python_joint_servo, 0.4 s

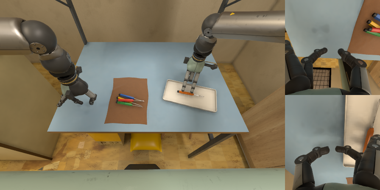R joints 107 35 -124 87 -64 8 -21, 626 -270 41, 13 -4 -99, -94 30 -14, 13, tips 0 -16 128, 23 99 132, 0 14 130, -23 103 129. L joints 120 50 -123 126 -71 10 -109, 430 250 90, 0 0 -100, -2 -100 0, 28, tips 0 24 145, 23 -103 129, 0 -22 147, -23 -103 129. Torso joints 681. Base. Camera 128 0 577, 57 -1 -82, -1 -100 0
right.servo_j([1.870, 0.606, -2.165, 1.512, -1.111, 0.132, -0.369])
right.gripper.move(0.013)
right.move_thumb(0.000, -0.016, 0.128)
right.move_index(0.023, 0.099, 0.132)
right.move_middle(0.000, 0.014, 0.130)
right.move_ring(-0.023, 0.103, 0.129)
left.servo_j([2.102, 0.873, -2.152, 2.204, -1.244, 0.176, -1.904])
left.gripper.move(0.028)
left.move_thumb(0.000, 0.024, 0.145)
left.move_index(0.023, -0.103, 0.129)
left.move_middle(0.000, -0.022, 0.147)
left.move_ring(-0.023, -0.103, 0.129)
torso.move(0.681)
base.move(0.000, 0.000, 0.000)

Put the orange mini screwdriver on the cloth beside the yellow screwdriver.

right.servo_j([1.893, 0.716, -2.178, 1.679, -1.153, 0.176, -0.345])
right.move_index(0.023, 0.104, 0.128)
right.move_middle(0.000, 0.015, 0.130)
left.servo_j([2.100, 0.873, -2.153, 2.203, -1.243, 0.174, -1.905])
left.move_middle(0.000, -0.022, 0.146)
